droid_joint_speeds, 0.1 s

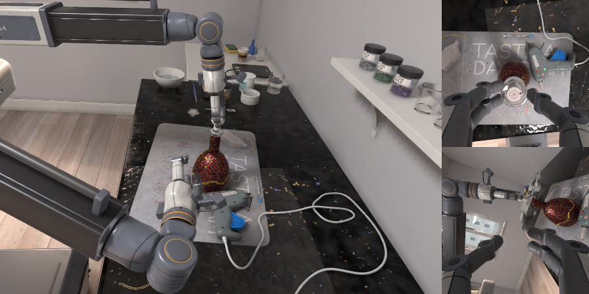R joints 24 76 230 83 -105 54, 659 -190 248, 14 99 -5, 35 -9 -93, 34, tips 0 -26 146, 12 25 146, -12 25 146. L joints -10 96 248 0 -85 90, 751 48 243, 18 -4 -98, -17 -99 1, 30, tips 0 24 145, 12 -23 146, -12 -24 146. Torso joints 655. Camera 617 -738 690, 16 81 -56, 99 -11 11

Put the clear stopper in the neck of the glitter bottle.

[0.00, 0.00, 0.001, 0.00, 0.00, 0.00, 0.73, 0.000, 0.000, 0.000, 0.000, 0.000, 0.000, 0.000, 0.000, 0.000, 0.00, -0.04, -0.007, 0.00, 0.04, 0.00, 0.88, 0.000, 0.000, 0.000, 0.000, 0.000, 0.000, 0.000, 0.000, 0.000, 0.000]
